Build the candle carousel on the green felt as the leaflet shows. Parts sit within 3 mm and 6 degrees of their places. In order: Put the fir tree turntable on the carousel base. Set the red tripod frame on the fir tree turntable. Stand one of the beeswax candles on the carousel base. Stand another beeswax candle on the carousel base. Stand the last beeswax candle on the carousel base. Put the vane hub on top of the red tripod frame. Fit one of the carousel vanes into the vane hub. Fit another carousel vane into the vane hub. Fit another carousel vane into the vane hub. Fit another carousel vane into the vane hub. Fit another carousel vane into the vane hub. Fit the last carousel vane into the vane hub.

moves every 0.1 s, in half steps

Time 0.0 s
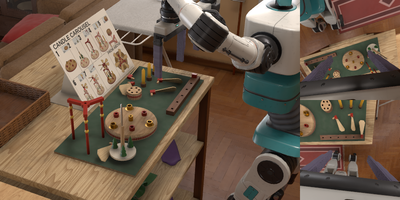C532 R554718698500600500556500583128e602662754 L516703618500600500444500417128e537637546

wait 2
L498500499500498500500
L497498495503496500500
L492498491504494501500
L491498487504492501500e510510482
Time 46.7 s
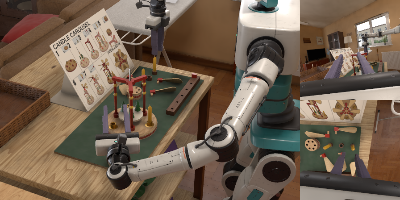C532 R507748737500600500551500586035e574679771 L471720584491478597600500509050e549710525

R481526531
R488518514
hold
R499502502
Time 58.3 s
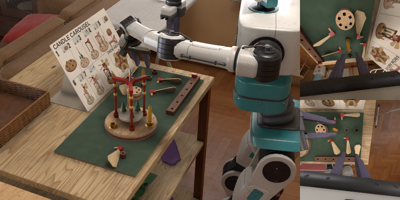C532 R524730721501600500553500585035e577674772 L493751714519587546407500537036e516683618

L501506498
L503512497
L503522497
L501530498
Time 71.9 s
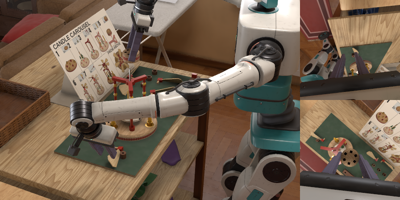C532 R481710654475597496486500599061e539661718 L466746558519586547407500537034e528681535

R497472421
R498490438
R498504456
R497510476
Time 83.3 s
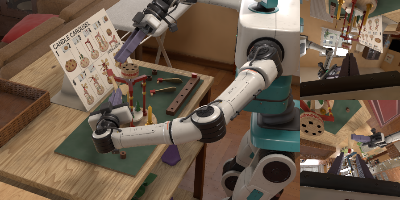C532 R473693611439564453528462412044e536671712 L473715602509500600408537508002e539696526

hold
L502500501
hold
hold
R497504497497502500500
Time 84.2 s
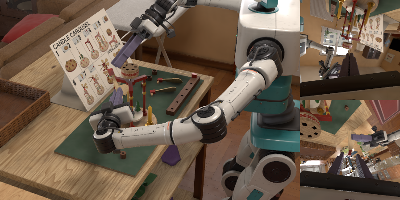C532 R470697609438562453526459412044e535673710 L474715603509499600408537509002e539696526

R482518487
R485512490
R491508495500500500463
R497504497
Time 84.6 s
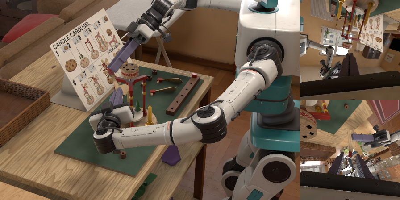C532 R467699607438563453525459412044e535675708 L474715603509499600408537509002e539696526

R500502497
R498502499
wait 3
R500500500500500500496
hold
hold
L500500500500500500530
hold
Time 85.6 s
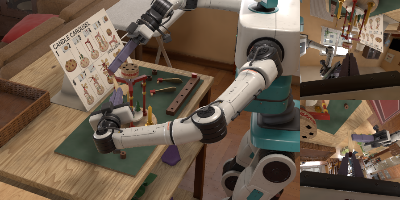C532 R467699607438563453525459412011e535675708 L474715603509499600408537509002e539696526

hold
hold
hold
hold
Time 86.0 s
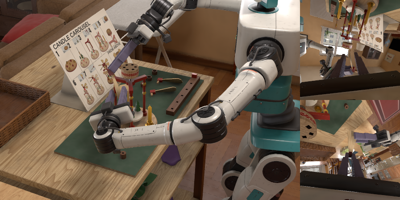C532 R467699607438563453525459412011e535675708 L474715603509499600408537509032e539696526

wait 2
R500500503
R501500508
R503498521
R504498532502500501500
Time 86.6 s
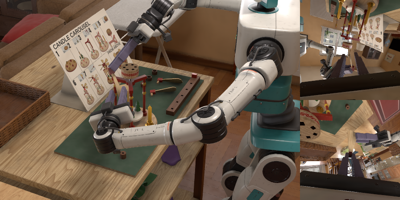C532 R468699610438562453525459412011e535675710 L474715603509499600408537509032e539696526

R503500539507494504500
R502502541515488507500
R502502534525480511500
R503502527534474516500
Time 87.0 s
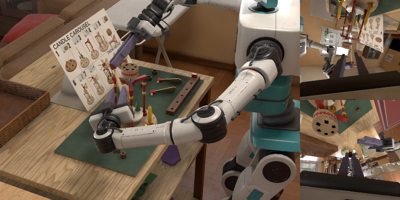C532 R468700618438565455538474411011e536674717 L474715603509499600408537509032e539696526

R503500521541468520500
R501502517543466521500
R500502518543464521500
R503502518544462519500
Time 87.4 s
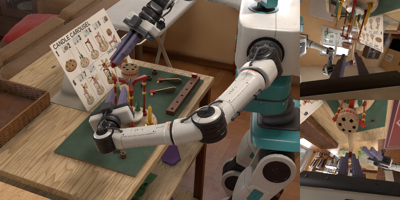C532 R469700622439569460562510422011e537669718 L474715603509499600408537509032e539696526

R503500518544462519500
R501500517544462519500
R501502517545460518500
R503502518544460517500
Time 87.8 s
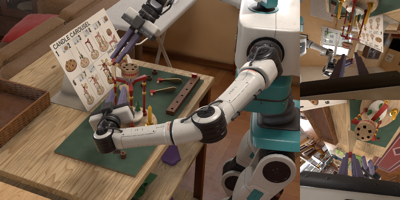C532 R469700626440573466578541452011e538664718 L474715603509499600408537509032e539696526

R504502517545460515500
R503500518544460514500
R504500517544458514500
R504502517544458514500
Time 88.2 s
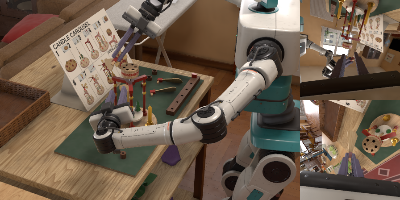C532 R470700630442577473580559494011e539659717 L474715603509499600408537509032e539696526

R504502517542458513500
R504502517542456510500
R503502518542456510500
R504502517542456510500
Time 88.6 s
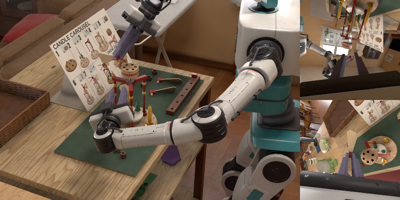C532 R471701634444580479570560539011e540656716 L474715603509499600408537509032e539696526

R505502515542456510500
R507502517542454507500
R507502517540454506500
R507502517540454506500
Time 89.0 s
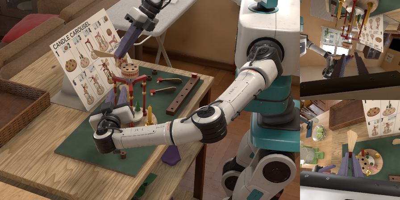C532 R472701637446583484547545576011e541654716 L474715603509499600408537509032e539696526

R509504513540454506500
R509506511541454504500
R510508506540454503500
R510510504538454501500
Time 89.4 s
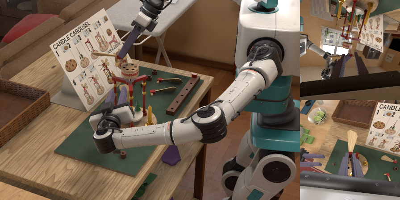C532 R474703639448585491515519597011e541652714 L474715603509499600408537509032e539696526

R510512501534458500500
R507514498528466501500
R504512495518476500500
R503508497510486501500
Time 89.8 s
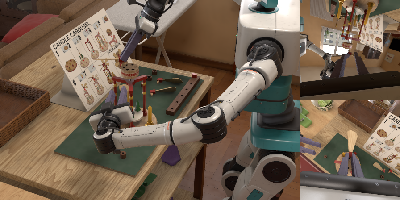C532 R476705639449586495492501600011e541651711 L474715603509499600408537509032e539696526

hold
hold
hold
R500502500
R501504498500500497500
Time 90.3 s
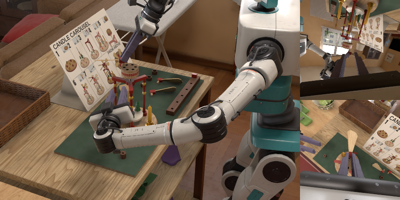C532 R476706639449586495491500600011e541652711 L474715603509499600408537509032e539696526

R501506498
R500508497
R500510500
R500510500
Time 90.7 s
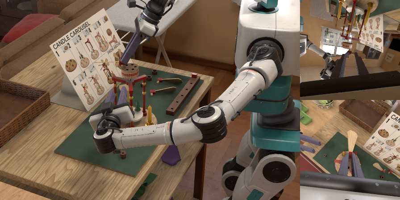C532 R476707639450586495491500600011e540652710 L474715603509499600408537509032e539696526

R499510502
R500514500501500498500
R500500500500500500500
R500490500
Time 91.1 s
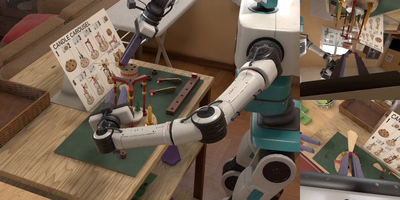C532 R475707639449586495491501600011e540653711 L473715603509499600408537509032e539696526

R502494501500500500500
R500500500
hold
hold
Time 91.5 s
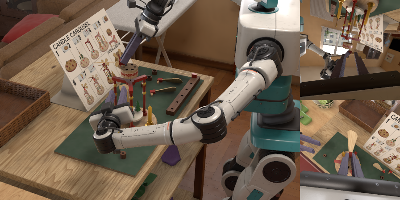C532 R476707639450586495491500600011e540653710 L474715603509499600408537509032e539696526

R503496500
R502492501501500498500
R502490501
R500492500
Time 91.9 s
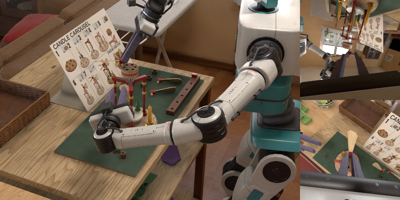C532 R476706639451587496491500600011e541652710 L474715603509499600408537509032e539696526

hold
hold
hold
hold
R499502502499502502500
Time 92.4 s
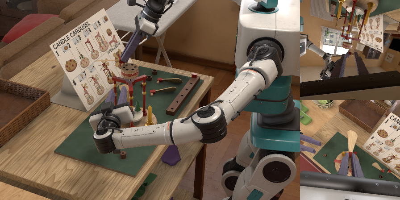C532 R476706639450587496491500600011e541652710 L474715603509499600408537509032e539696526

R499506502
R499508502
R500510500
R500510500
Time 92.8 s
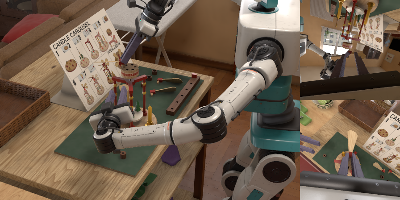C532 R476708639450586496492500600011e540652710 L474715603509499600408537509032e539696526

R500510500
R500510500
R501510498
R501510498
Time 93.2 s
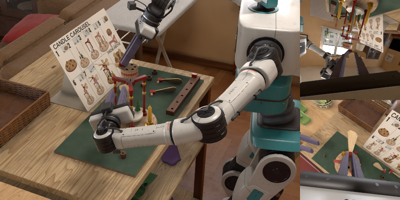C532 R476710639450586496492500600011e540653711 L474715603509499600408537509032e539696526

R500510500
R498510499
R500506500
R500504500
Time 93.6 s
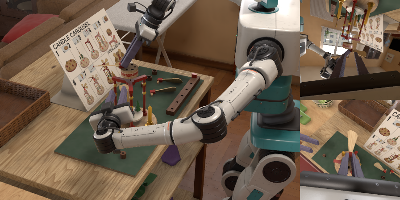C532 R476711639450586495492500600011e540654711 L474715603509499600408537509032e539696526

R500504500
hold
hold
R500500500
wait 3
R500502500500500500513
hold
R500504500
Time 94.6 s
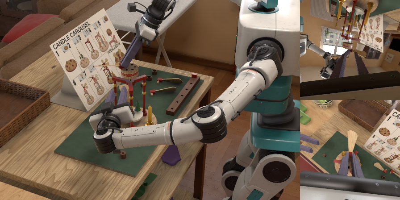C532 R476711639450586496492500600011e540654711 L474715603509499600408537509032e539696526

hold
hold
hold
hold
hold
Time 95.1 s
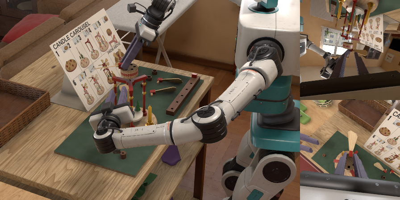C532 R476711639450586496492500600024e540654711 L474715603509499600408537509032e539696526

R499494502 L501494511495502496500
R499488502 L503486524490502494512
R502478504499502502500 L506474545482504487500
R505470510497506500500 L506464561473506479500
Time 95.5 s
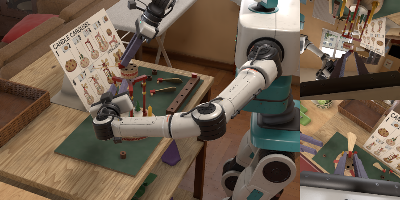C532 R476708639449586496493501600024e540653711 L474711610512508599411545507032e539693526

R509470529494514500500 L506458576467506477500
R514476551489522501496 L507456583463506476500
R520494575484532500500 L509456587463504476500
R522514591482540500500 L509458587463502476500
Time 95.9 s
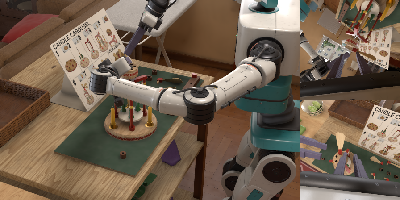C532 R480705652448585498512510599021e543650721 L476702628520532593421561496044e532684531

R524528595479542500500 L508460586460500476500
R524536595479542500500 L509462584460498476500
R524540595479542500500 L511464586461496477500
R524540592479542500500 L511468586462494480500e460428587
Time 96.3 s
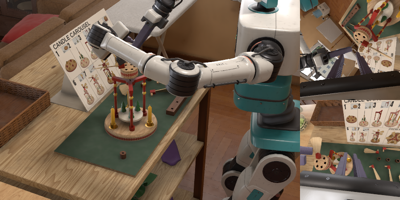C532 R485712673447585500542527587020e549654740 L478694647526554580432569475044e521671546

R520540584480538501500 L512476581465496483500e476410593
R517538575483534501500 L513484574468496485500e493394597
R515538574483534501500 L510490564474494488500e506398597
R517542581480538501500 L511498560477494490500e513418595
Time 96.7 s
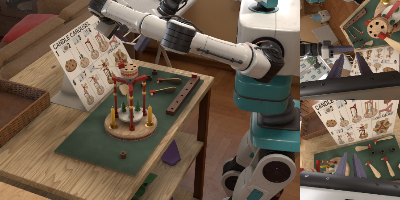C532 R489721690445584502563539568020e557661754 L481691662530568567441568457044e518650567

R518546589479540503500 L509506550482494493500e513444580
R517550591479542503500 L508508533491496498500e508470546
R516552588478542504500 L504508517497498500500e504490520
R513552586478540504500
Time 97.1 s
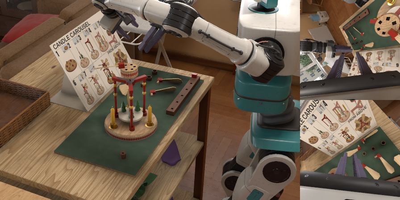C532 R492732709444583505578551537020e569670767 L483692669530572563444566451044e520642579

R512556587478540504500
R509558587478540504500
R506560585476542506500
R503562582476542506500e551530523
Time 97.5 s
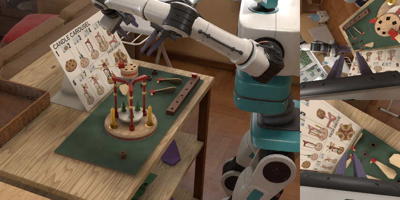C532 R494745728443582508582557502020e583679776 L483692669530572563444566451044e521642579

R497564577478538504500e544526517
R492566567480534504500e531524511
R487562555485528505500e513524503
R484552539490518505500e504516501
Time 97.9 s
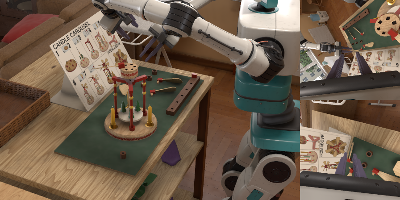C532 R492759742442581511577559475020e590684778 L483692669530572563444566451044e520642579

R486540525495510503500
R488524514
R492514506
hold
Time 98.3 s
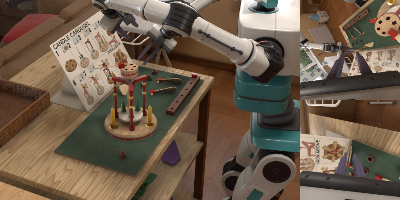C532 R490764745442580511576559472020e589687778 L483692669530572563444566451044e520642579

hold
hold
R498504499
R495510496502500501500
R490520496503500503500
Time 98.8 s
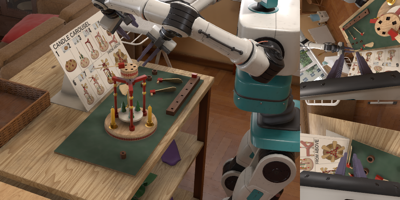C532 R489765744441580512576560473020e588687777 L483692669530572563444566451044e520642579

R486524498503500503500
R483524501
R483522504
R489516501
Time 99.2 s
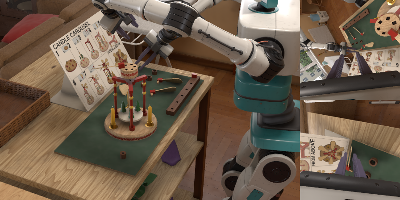C532 R486770744440579512575561473020e584690776 L483692669530572563444566451044e520642579

R494510500500500500480
R496504502
R496502502
hold
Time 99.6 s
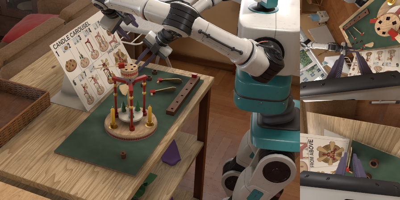C532 R485771745440579513575561473014e583690775 L483692669530572563444566451044e520642579

hold
hold
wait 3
R500496500
R500490500
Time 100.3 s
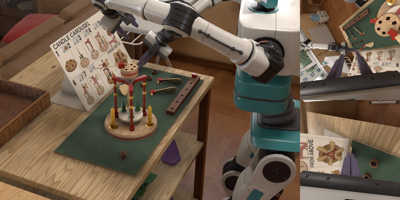C532 R485771745440579513575561473002e583690775 L483692669530572563444566451044e520642579

R500478500
R501466498500498500500
R499452492499492502500
R496436483495482503500
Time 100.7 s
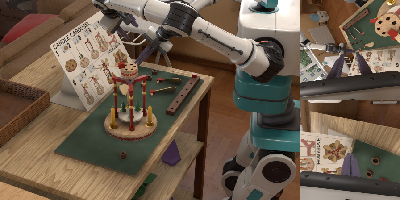C532 R485764744440579511575561475002e586688776 L483692669530572563444566451044e520642579

R493424465492468506500
R492416448488458511500
R489414433485450514500e528472508 Le499500502
R487414426484446515500
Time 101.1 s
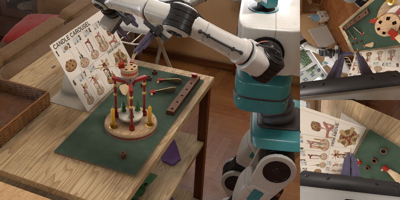C532 R484746733435574486576565493002e592682779 L483692669530572563444566451044e520642579

R486416422486446519500
R487418417486448522500
R485418416485450527500
R485416416484450528500
